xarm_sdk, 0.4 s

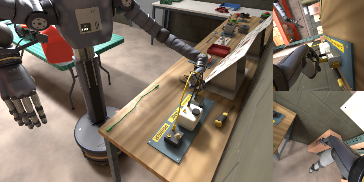R 521 -344 271, 0 0 -100, 100 0 0, 96, tips 15 -12 123, 21 106 124, 4 106 125, -13 107 122, -28 104 102. L 620 343 85, 88 -29 -39, 24 96 -16, 0, tips 13 -39 105, 19 -53 109, 7 -45 62, -10 -43 56, -22 -42 51. Base. Camera 978 -294 626, -64 43 -63, 56 83 0
right.set_servo_cartesian([521.0, -343.8, 270.6, 179.9, -0.1, 90.1])
right.set_gripper_position(850)
right.move_thumb(14.9, -12.0, 123.1)
right.move_index(21.1, 105.6, 124.2)
right.move_middle(3.9, 106.3, 125.3)
right.move_ring(-12.5, 106.7, 121.6)
right.move_little(-28.1, 104.3, 102.2)
left.set_servo_cartesian([619.6, 342.6, 85.5, -157.0, 65.1, -173.1])
left.set_gripper_position(0)
left.move_thumb(13.0, -39.1, 105.1)
left.move_index(18.8, -52.6, 108.8)
left.move_middle(6.9, -45.2, 62.3)
left.move_ring(-10.1, -42.7, 56.4)
left.move_little(-22.1, -41.9, 51.4)
base.move(0.0, 0.0, 0.0)

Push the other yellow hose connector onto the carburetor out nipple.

right.set_servo_cartesian([523.2, -342.0, 270.7, 180.0, 0.0, 90.1])
left.set_servo_cartesian([620.7, 343.0, 93.2, -157.5, 64.8, -173.6])
left.move_thumb(19.1, -48.3, 100.6)
left.move_index(21.9, -39.8, 100.5)
left.move_middle(6.8, -45.3, 63.2)
left.move_ring(-9.8, -42.3, 56.8)
left.move_little(-21.6, -41.8, 52.2)
